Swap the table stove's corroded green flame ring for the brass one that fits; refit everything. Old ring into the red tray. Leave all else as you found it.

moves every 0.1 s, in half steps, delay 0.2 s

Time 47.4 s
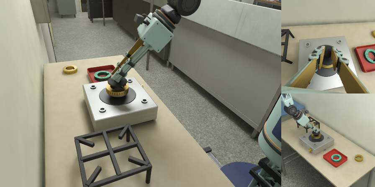C534 R484588411438578491485500599024e575411411

R502512501
R500512500
R500506500
hold
hold
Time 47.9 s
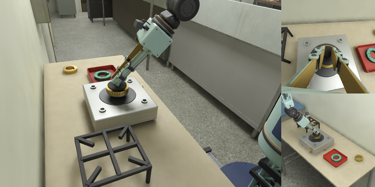C534 R484592412438578491485500599024e571414412

R500500500500500500520
hold
hold
hold
hold
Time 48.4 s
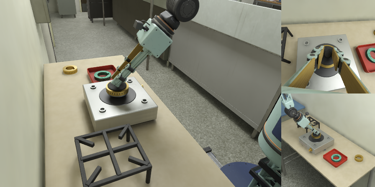C534 R484592412438578491485500599044e571414412

hold
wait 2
R504482501
R509466497500498500496
R517456472501494498500
R518462443501488498494
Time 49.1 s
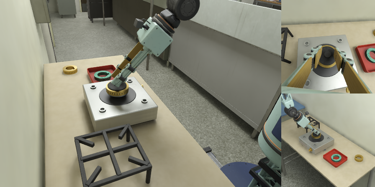C534 R485589411438578490485500599044e574411412

R520480416501486498500
R523502400501488498500
R524516392499490497500
R526520393498492499497
R525522395498492499500
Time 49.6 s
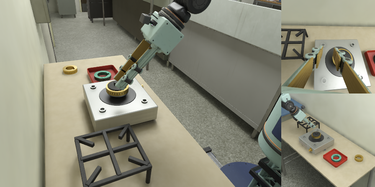C534 R491585389440579485475499597038e579406398

R524524392498490499500
R525524395499488497500
R525530397499488497495
R522534404499488497500
R519532416496486499500
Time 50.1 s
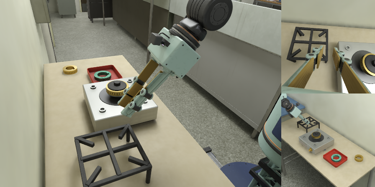C534 R497591363442579482469499595032e576409383

R511528439496488499500
R505524464498492499500
R500512485
R499504497
hold
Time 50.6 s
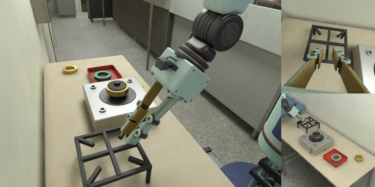C534 R501599345444580477461499592030e570415369

R500500500498498499500
hold
hold
R492512498
R485522495
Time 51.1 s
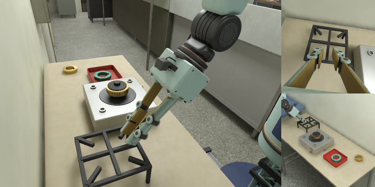C534 R501599346445580476460500592030e569415370

R476534490
R476534488
R478532491
R485524493
R493512496
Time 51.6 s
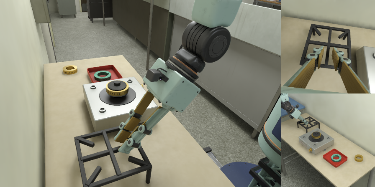C534 R496606343445580476460500592030e563421368

hold
hold
R499500502500500500470
hold
hold
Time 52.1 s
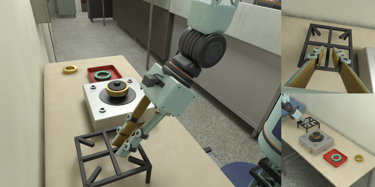C534 R494608343445580476460500592030e560424367

hold
hold
hold
hold
hold
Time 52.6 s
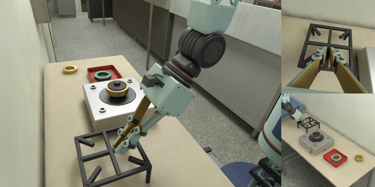C534 R494608343445580476460500592010e560424367

R500486500
R500470500
R500448506
R499430516
R501412530
R501406542
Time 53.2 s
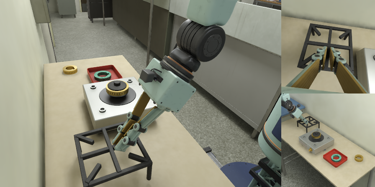C534 R494604343447581477460500591010e565420368

R501410557
R496420570
R497432583
R497444589
R495458595
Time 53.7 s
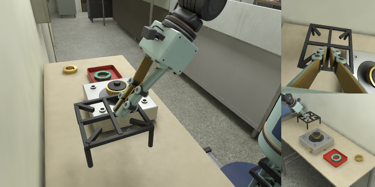C534 R494582356447581476459500591010e582404381

R496466599
R495474601
R494480603
R494488603
R495496601
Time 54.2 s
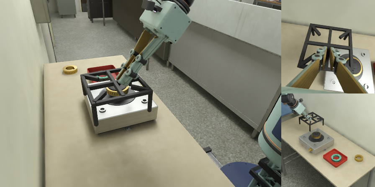C534 R493573385447581475458501591010e590399402

R495510595
R497522587
R498532566
R499536542
R500530521
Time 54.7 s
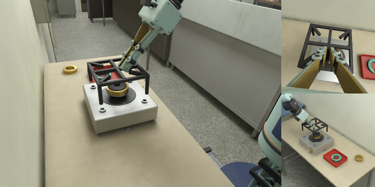C534 R492577411446580475459501591010e586404418

R501520509
R502506501
R503498499
hold
hold
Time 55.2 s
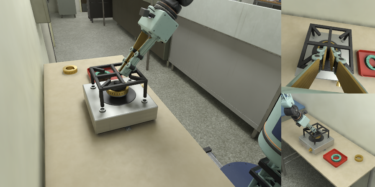C534 R491585415446581476460500592010e581408421

R502500501
R502506501
R502508501498500506500
R502506501
R502506501497500503500
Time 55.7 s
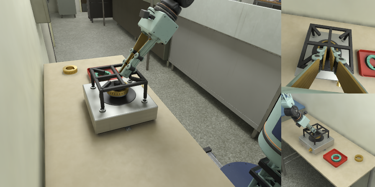C534 R491587415445580476460500592010e579410422

R503506499
R502500501
R504496501
hold
hold
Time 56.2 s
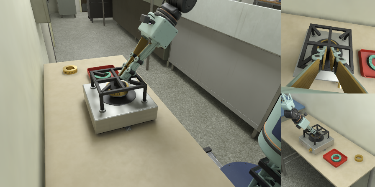C534 R491590415444579475460500592010e577412423

R500500500500500500519
hold
hold
hold
hold
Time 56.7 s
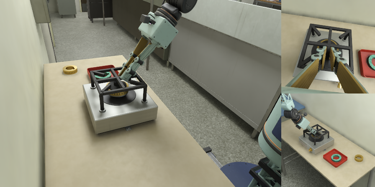C534 R491589415444579475460500592026e577411423

hold
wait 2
R504486501
R508468502500500500511
R517446507
R525432512500500500534
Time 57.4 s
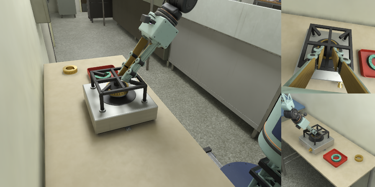C534 R492588415444579475460500592029e580409422

R537420516
R541418517500500500530
R541424517
R535434515501500498517
R526450510
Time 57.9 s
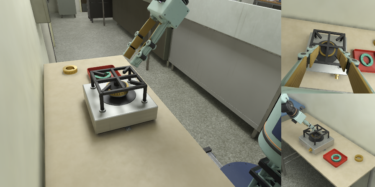C534 R501568419443579476460499592080e602395419

R517468505
R507486504
hold
hold
hold
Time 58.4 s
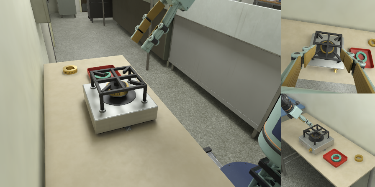C534 R506558421444579476460499592090e611390417

hold
hold
hold
hold
hold
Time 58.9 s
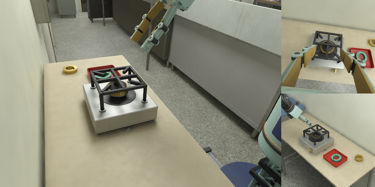C534 R506558421444579476460500592090e611390417

hold
hold
hold
hold
hold
